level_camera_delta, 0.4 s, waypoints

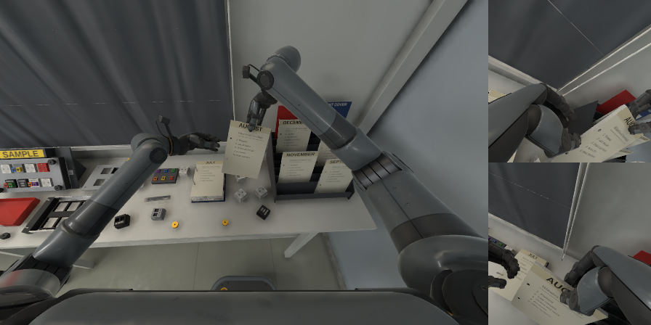R 24 368 471, -28 86 -42, -7 42 91, 0, tips 17 37 123, 24 53 124, 6 53 123, -13 53 120. L -105 420 438, 97 25 -1, 11 -45 -89, 19, tips 17 -29 124, 25 -64 125, 6 -65 124, -14 -65 121. Base. Head 0 50. Camera 722, 0 77 64, 100 0 0

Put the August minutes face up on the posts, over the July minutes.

R499502499500500500500t505531484i499483492m500494497r500498499 L502499499501500500499t500500499i500500500m500500500r500500500
